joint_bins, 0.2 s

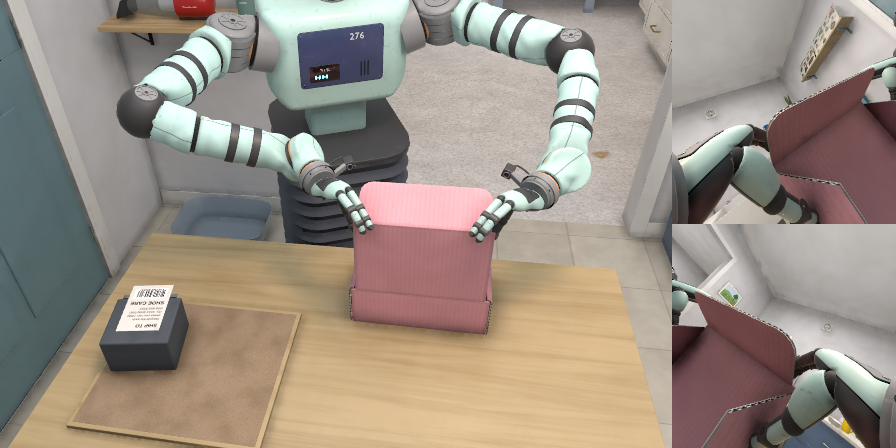R joints 81 56 -92 121 8 -81 146, 548 -75 223, 67 32 -67, 70 1 71, 77, tips 12 -6 104, 18 83 106, 4 84 105. L joints 79 57 -89 76 25 35 59, 625 110 224, 25 -70 -67, -50 50 -71, 78, tips 12 6 104, 17 -84 105, 3 -84 106. Torso joints 280. Base. Camera 1314 -254 843, -78 14 -61, 21 98 -5

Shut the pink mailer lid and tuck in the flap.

128 128 128 128 128 128 128 237 128 128 128 128 128 128 128 128 128 128 128 128 128 128 128 128 233 128 127 128 128 128 128 128 128 128 128 128 128 128
